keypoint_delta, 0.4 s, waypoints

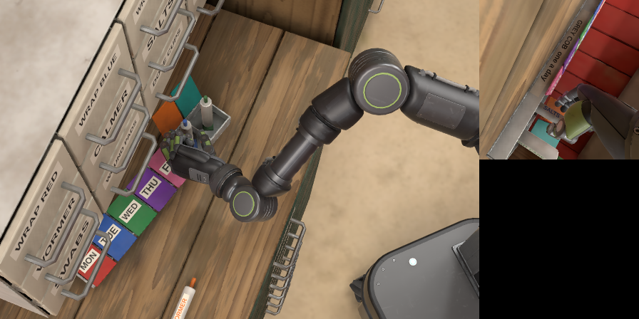R -101 1410 579, -11 31 94, -99 1 -12, 37, tips 16 23 113, 26 76 114, 7 76 114, -12 46 63, -26 43 58. Camera 1482, 0 93 35, 100 0 0

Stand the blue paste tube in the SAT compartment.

R505486457516500502485500498t500490500i500510500m500510500r500500501l500500500
